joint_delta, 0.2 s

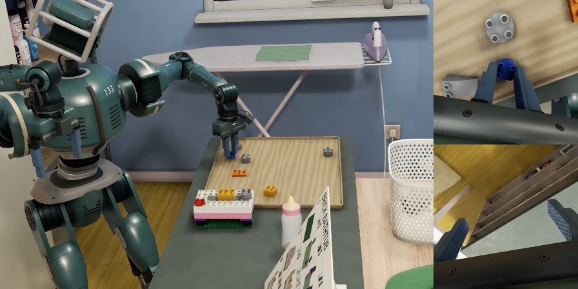R joints -32 139 50 93 130 -93 18, 433 -250 326, 1 0 -100, -35 94 -1, 110. L joints 97 128 -107 136 -102 85 13, 172 457 35, 0 0 -100, 7 -100 0, 24. Torso joints 369. Base. Camera 1776 -779 945, -74 54 -40, 62 78 -7

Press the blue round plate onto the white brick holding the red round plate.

R500501500498500499499500 L508449535511534533525488
